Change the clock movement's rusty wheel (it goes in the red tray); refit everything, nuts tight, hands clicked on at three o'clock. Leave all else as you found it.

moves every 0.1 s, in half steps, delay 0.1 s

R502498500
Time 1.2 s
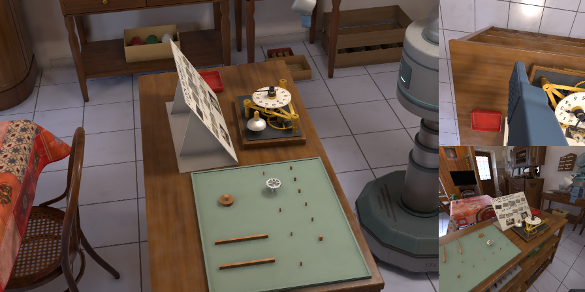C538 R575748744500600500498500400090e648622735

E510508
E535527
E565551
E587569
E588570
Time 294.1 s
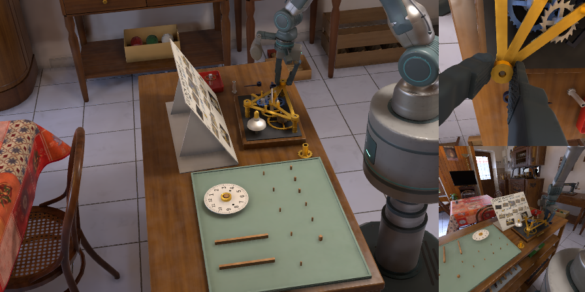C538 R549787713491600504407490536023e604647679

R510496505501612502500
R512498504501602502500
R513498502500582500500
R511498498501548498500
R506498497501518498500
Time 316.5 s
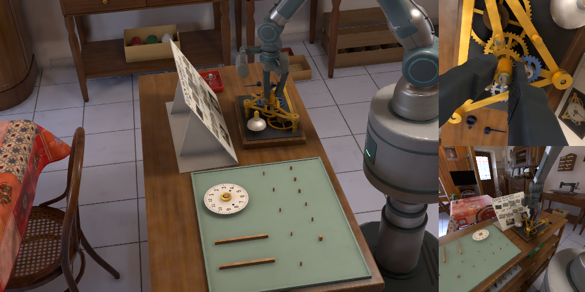C538 R538782682498600499400498491027e600646664

hold
R500496498
R498480498
R496460498
R498440496
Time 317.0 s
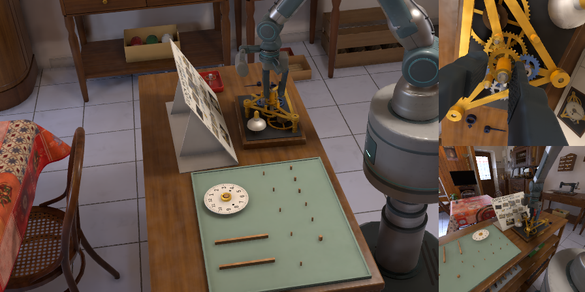C538 R538780682498600499400498491030e600646664

R499434488
R492458453
R483490416502498500510
R479506394502498502500
R480508390
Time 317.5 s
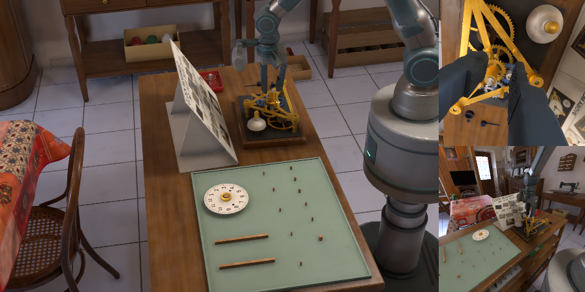C538 R535770670498600500400498491030e606642658

R480508390
R478510390498498502500
R478510390
R479510389498498504500
R479508389
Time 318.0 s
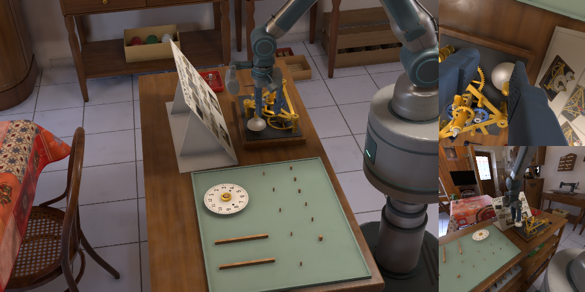C538 R528774638496600500401496489040e600644643

R479508389
R477510391498498502500
R477510391498498504500
R471510394
R463508397
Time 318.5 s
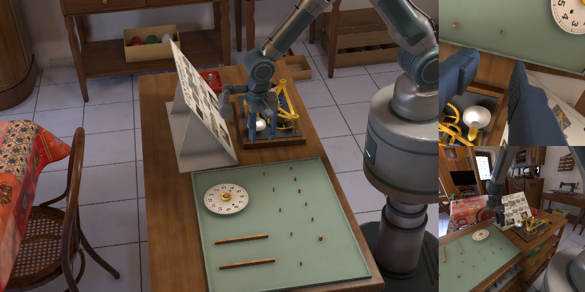C538 R522776609494600500401494489040e594649630

R449510404498498502500
R438510410498498504500
R427508419
R422508428
R427512439498498504500
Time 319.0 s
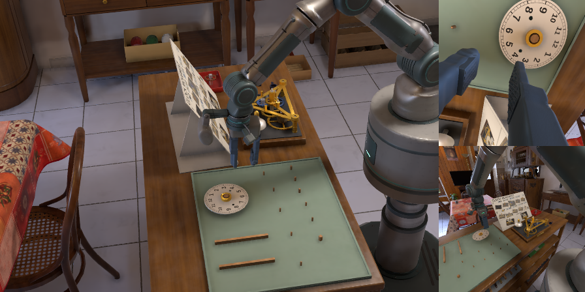C538 R507779587493600500401493488040e586660619

R438518450
R463526471
R487532490
R500520502
R503506504
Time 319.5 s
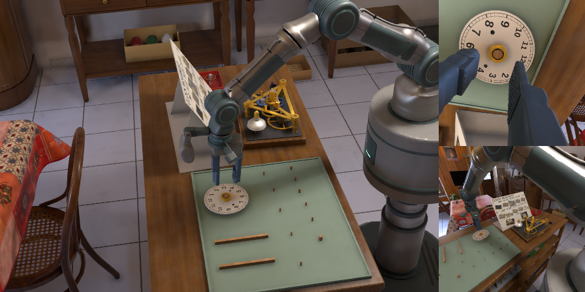C538 R496786578492600499401492487040e576673613

hold
hold
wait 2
R501496504
R503496504
hold
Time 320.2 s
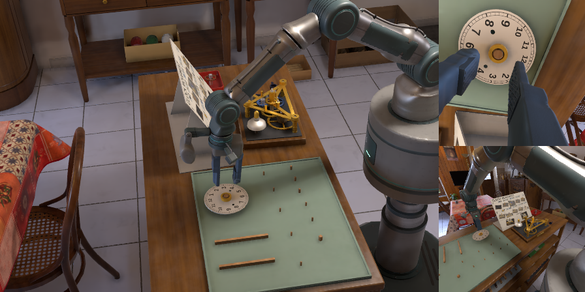C538 R496786579492600499401492487040e576673613

hold
R502496502
hold
R502508502
R500528502
R500546502
R500554502
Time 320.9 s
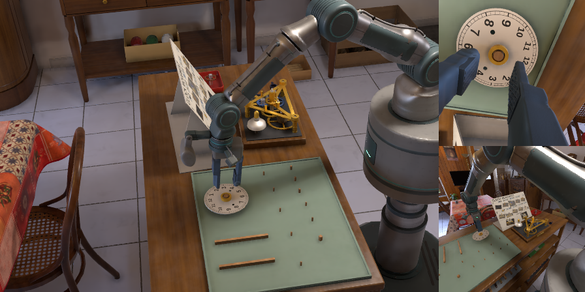C538 R496791579492600499401492487040e575675613

R502554502
R504546503
R504530501
R506512501
R506500503
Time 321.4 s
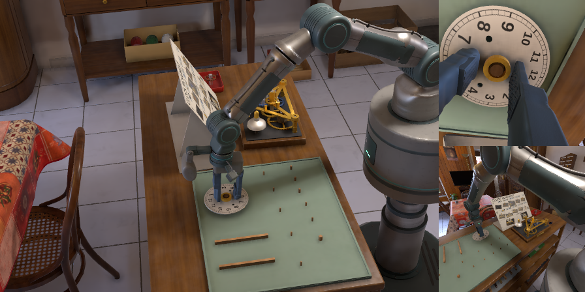C538 R496803579492600499401492487040e572682611

R506496503
hold
hold
R502496502500500500460
hold
hold
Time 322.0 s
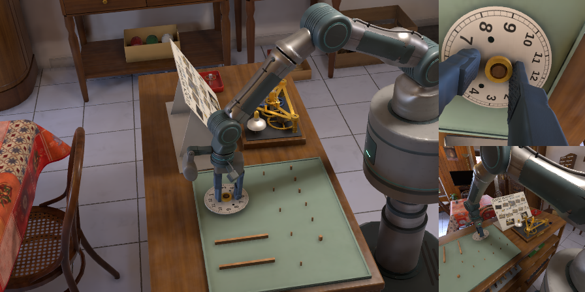C538 R496803579492600499401492487032e572681611

hold
hold
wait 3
R502476500
R504454503
R514432514
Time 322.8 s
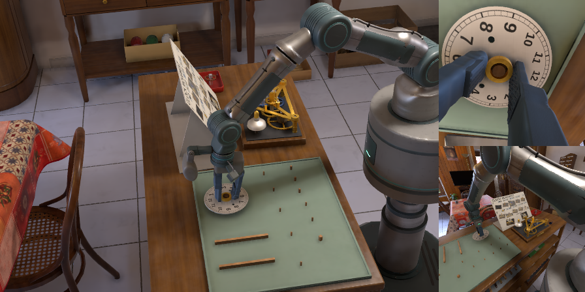C538 R496800579492600499401492487031e573679612

R528426530
R550438551
R568458569500502500500
R576470581
R576470582
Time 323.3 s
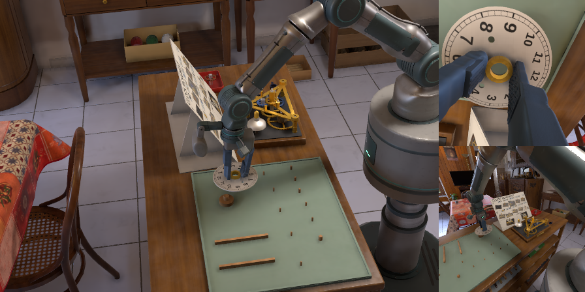C538 R508786591491600498401490488031e585660621

R577470580
R575470582502502498500
R568468587
R562468592
R553470597
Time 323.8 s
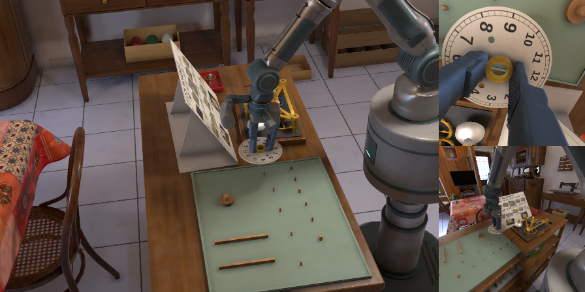C538 R526779613490600499401490489031e599646633

R545470600500502498500
R537468603
R529468606
R521470609502502498500
R513470610
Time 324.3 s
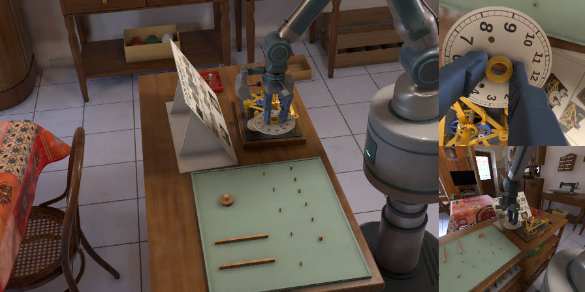C538 R536772639491600498401491490031e609639646

R505470609
R499470610502502500500
R499470610
R500472608
R499478600
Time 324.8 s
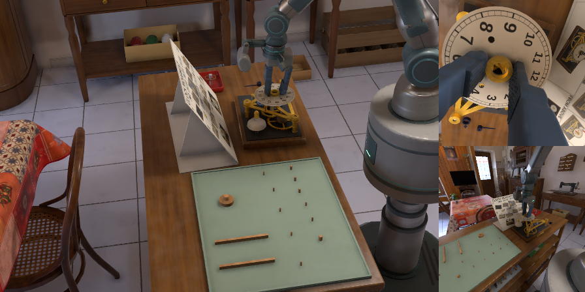C538 R537765665491600498401491491031e613638654

R498490584
R497510550
R498526518
R500520500
R500506496
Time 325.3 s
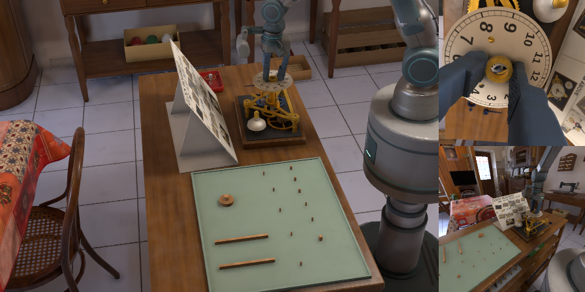C538 R537767683492600499401492491031e610640661

R502496498500502500500
hold
hold
hold
hold
R500498496
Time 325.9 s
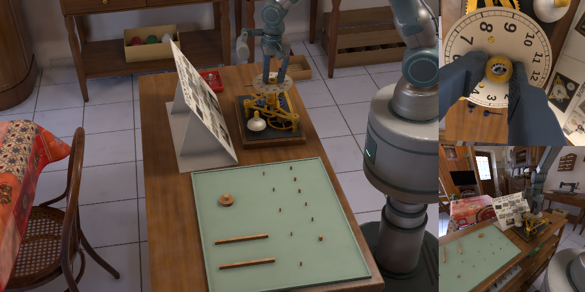C538 R537767683492600499401492492031e610640661

hold
hold
R502496498
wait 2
R500510498500500494500
R498524500501500488500
